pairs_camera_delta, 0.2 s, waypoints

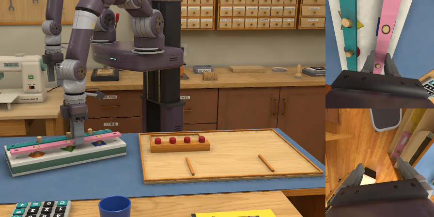R -462 -120 1663, 0 96 27, 60 22 -77, 94. L -274 98 1240, 0 96 28, 47 24 -85, 29. Base. Camera 501, 0 -96 -27

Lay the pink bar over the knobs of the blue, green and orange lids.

R: position x=+0 y=+0 z=+0 rotation rx=-0.1 ry=+0.0 rz=+0.0 | L: position x=+1 y=+10 z=+3 rotation rx=-0.1 ry=+0.0 rz=+0.1 grip=-10 | base forward=+0 left=+0 turn_left=+0.0
